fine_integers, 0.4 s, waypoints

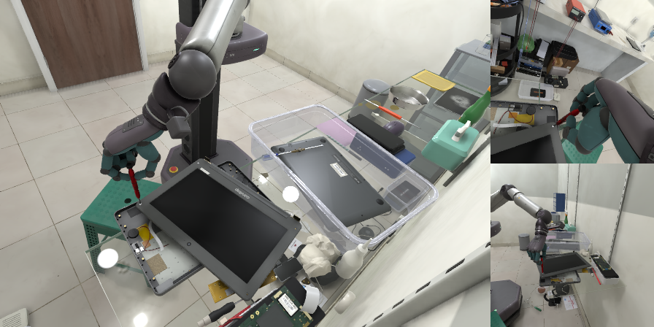R 503 -564 95, 7 -9 -99, -48 -88 5, 1, tips 18 35 106, 19 55 108, 7 45 63, -11 44 56, -22 42 51. Camera 878 -664 503, -48 53 -70, 65 75 12
50299,-56449,9473,29752,-7493,1390,66,1811,3463,10631,1900,5523,10785,669,4534,6298,-1059,4353,5598,-2210,4217,5132

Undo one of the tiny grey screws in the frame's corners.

50461,-56540,9373,30730,-2426,1489,0,1892,4032,10376,1968,5029,10521,670,4537,6292,-1078,4372,5562,-2167,4216,5136
